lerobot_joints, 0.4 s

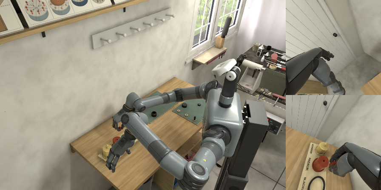R joints 44 34 -43 97 46 -68 15, 632 -41 1037, -1 -1 -100, 78 63 -1, 6, tips 16 35 123, 25 59 124, 6 57 124, -13 42 57. L joints 76 96 -59 113 -108 97 -92, 507 339 1230, 0 -1 -100, -56 -83 0, 96, tips 17 13 122, 29 -106 123, 6 -107 125, -18 -107 121. Torso joints 773. Camera 237 1042 2169, 18 -78 -60, -97 -24 2
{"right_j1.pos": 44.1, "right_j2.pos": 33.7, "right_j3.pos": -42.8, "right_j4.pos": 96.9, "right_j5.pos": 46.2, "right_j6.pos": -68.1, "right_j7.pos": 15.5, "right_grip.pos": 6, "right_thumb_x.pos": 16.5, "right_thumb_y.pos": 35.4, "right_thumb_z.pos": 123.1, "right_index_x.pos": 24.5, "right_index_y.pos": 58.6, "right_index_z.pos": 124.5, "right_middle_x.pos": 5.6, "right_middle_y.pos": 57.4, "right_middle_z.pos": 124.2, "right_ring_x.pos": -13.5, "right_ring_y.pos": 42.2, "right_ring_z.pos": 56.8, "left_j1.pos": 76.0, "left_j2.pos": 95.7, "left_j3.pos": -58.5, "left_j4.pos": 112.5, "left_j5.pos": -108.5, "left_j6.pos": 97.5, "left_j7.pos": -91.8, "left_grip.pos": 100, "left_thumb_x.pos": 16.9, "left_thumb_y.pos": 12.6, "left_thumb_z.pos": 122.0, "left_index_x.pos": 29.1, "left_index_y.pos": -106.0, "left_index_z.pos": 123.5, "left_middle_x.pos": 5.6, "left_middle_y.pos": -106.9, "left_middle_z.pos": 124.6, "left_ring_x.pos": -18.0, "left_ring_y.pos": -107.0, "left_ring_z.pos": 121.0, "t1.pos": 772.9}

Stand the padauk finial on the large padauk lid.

{"right_j1.pos": 45.5, "right_j2.pos": 27.7, "right_j3.pos": -46.5, "right_j4.pos": 89.8, "right_j5.pos": 41.0, "right_j6.pos": -64.2, "right_j7.pos": 18.0, "right_grip.pos": 0, "right_thumb_x.pos": 18.7, "right_thumb_y.pos": 50.4, "right_thumb_z.pos": 117.8, "right_index_x.pos": 23.5, "right_index_y.pos": 50.6, "right_index_z.pos": 121.7, "right_middle_x.pos": 5.6, "right_middle_y.pos": 50.9, "right_middle_z.pos": 121.3, "right_ring_x.pos": -13.2, "right_ring_y.pos": 41.4, "right_ring_z.pos": 57.3, "left_j1.pos": 76.0, "left_j2.pos": 95.7, "left_j3.pos": -58.5, "left_j4.pos": 112.5, "left_j5.pos": -108.4, "left_j6.pos": 97.4, "left_j7.pos": -91.8, "left_grip.pos": 100, "left_thumb_x.pos": 16.8, "left_thumb_y.pos": 12.6, "left_thumb_z.pos": 122.0, "left_index_x.pos": 29.1, "left_index_y.pos": -106.0, "left_index_z.pos": 123.5, "left_middle_x.pos": 5.6, "left_middle_y.pos": -106.9, "left_middle_z.pos": 124.6, "left_ring_x.pos": -18.0, "left_ring_y.pos": -107.0, "left_ring_z.pos": 121.0, "t1.pos": 772.9}
